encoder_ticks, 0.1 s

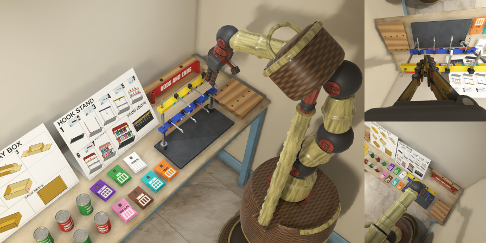R joints -14 -18 21 103 -6 59 5, 487 93 320, 27 -2 -96, -20 98 -8, 5. Torso joints 59. Base. Camera -422 840 1481, 52 -35 -78, -54 -84 1
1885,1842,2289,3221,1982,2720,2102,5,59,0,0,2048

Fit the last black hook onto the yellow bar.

1909,1865,2281,3201,2021,2756,2058,0,59,0,0,2048
